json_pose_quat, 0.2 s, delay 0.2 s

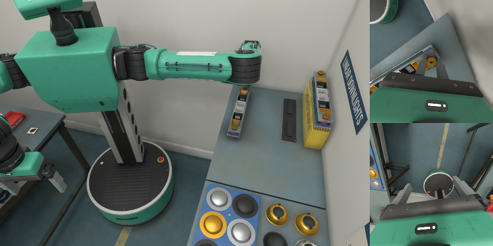R 577 39 1115, 0 0 -100, 0 -100 0, 110. L -96 727 868, 1 0 -100, -47 88 0, 26. Base. Camera 880 430 1633, -69 -2 -72, 3 100 -6
{"right": {"position": [0.577, 0.039, 1.115], "rotation": [0.001, 1.000, 0.000, -0.001], "gripper": 0.110}, "left": {"position": [-0.096, 0.727, 0.868], "rotation": [0.003, -0.241, 0.970, 0.000], "gripper": 0.026}, "base": [0.000, 0.000, 0.000]}

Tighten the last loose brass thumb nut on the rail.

{"left": {"position": [-0.096, 0.727, 0.867], "rotation": [0.003, 0.238, 0.971, 0.001], "gripper": 0.023}}
